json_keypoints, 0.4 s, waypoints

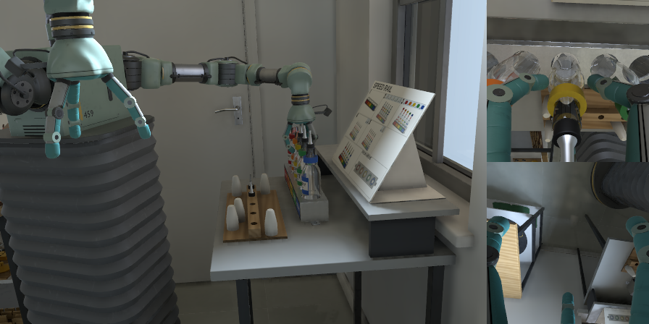R 375 -361 400, 0 0 -100, 0 100 0, 142, tips 0 -82 147, 71 41 147, -71 41 147. L 533 458 179, 2 -1 -100, 80 -60 2, 53, tips 0 35 146, 30 -17 146, -30 -17 147. Base. Camera 828 -875 516, -35 90 -27, 94 34 -7
{"right": {"points": [375.0, -361.9, 519.7, 375.1, -442.4, 399.3, 375.1, -280.3, 400.1], "thumb": [0.0, -81.8, 146.7], "index": [70.7, 40.8, 146.7], "middle": [-70.7, 40.8, 146.7]}, "left": {"points": [530.6, 458.8, 298.6, 562.3, 435.6, 179.5, 503.8, 479.9, 177.9], "thumb": [0.0, 35.1, 146.1], "index": [29.8, -17.4, 146.2], "middle": [-30.0, -17.2, 146.8]}, "base": [0.0, 0.0, 0.000]}

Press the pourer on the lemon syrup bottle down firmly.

{"right": {"points": [378.5, -359.2, 519.6, 378.4, -439.9, 399.3, 378.5, -277.8, 399.9]}, "left": {"points": [531.4, 459.9, 309.3, 560.5, 437.5, 189.3, 502.0, 482.0, 189.3], "thumb": [0.0, 35.1, 146.0], "index": [29.9, -17.3, 146.1], "middle": [-30.0, -17.1, 146.9]}, "base": [0.1, -0.1, 0.000]}
